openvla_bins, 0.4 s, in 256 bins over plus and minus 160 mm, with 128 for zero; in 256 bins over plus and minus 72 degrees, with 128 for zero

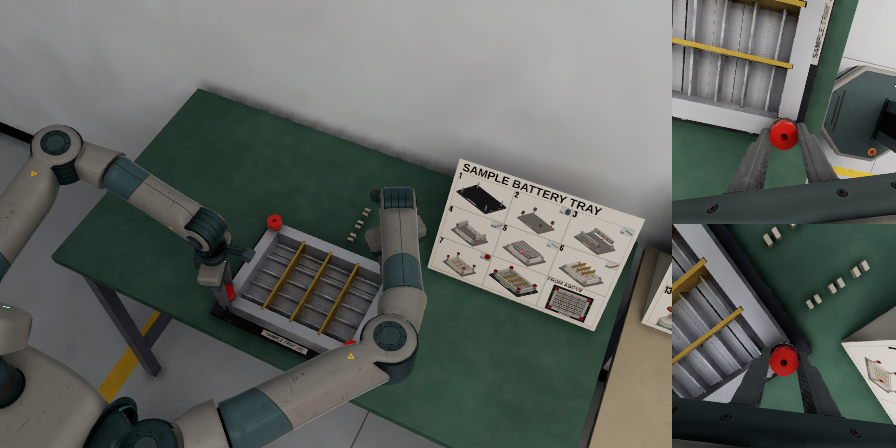R 137 108 1602, 3 58 81, 94 -29 17, 37. L -259 161 1579, 3 58 81, -11 81 -57, 37. Base. Camera 1455, -3 -58 -81

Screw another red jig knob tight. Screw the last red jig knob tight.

128 128 128 126 85 68 103 129 129 128 126 85 68 102 128 128 128
